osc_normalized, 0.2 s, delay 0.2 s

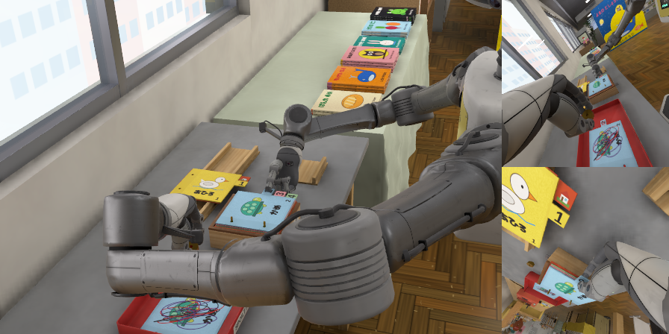R 563 -136 62, 3 100 2, -4 2 -100, 0, tips 17 42 132, 18 59 133, 7 49 68, -11 47 60. L 554 315 213, 0 -31 -95, -17 94 -30, 16, tips 16 -33 134, 26 -65 135, 7 -65 134, -11 -47 60. Base. Camera 139 1069 816, 32 -82 -47, -94 -34 -5

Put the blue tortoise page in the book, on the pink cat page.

[0.000, -0.019, 0.000, -0.014, -0.003, 0.000, 0.98, 0.000, 0.000, 0.000, 0.000, 0.000, 0.000, 0.000, 0.000, 0.000, 0.000, 0.000, 0.000, 0.000, 0.000, 0.000, 0.000, 0.000, 0.000, 0.98, 0.000, 0.000, 0.000, 0.000, 0.000, 0.000, 0.000, 0.000, 0.000, 0.000, 0.000, 0.000, 0.000, 0.000, 0.000]
